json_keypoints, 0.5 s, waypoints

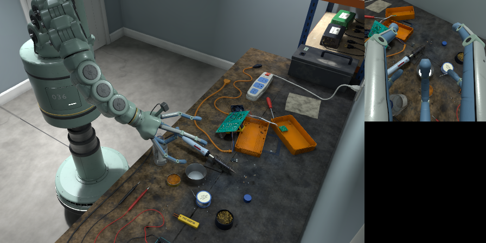R 531 440 191, 9 76 -64, 53 -58 -62, 124, tips 0 -100 191, 95 -31 192, 38 53 191, 23 -31 116, -62 -20 191. Camera 1261 266 969, -73 16 -67, 21 98 1
{"arm": {"points": [520.3, 348.2, 267.8, 493.0, 481.6, 235.5, 569.6, 398.4, 146.8], "thumb": [0.0, -100.3, 191.4], "index": [95.1, -30.9, 191.5], "middle": [38.4, 52.8, 191.4], "ring": [22.7, -31.2, 115.6], "little": [-62.2, -20.2, 191.4]}}

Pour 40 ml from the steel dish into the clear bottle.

{"done": true}
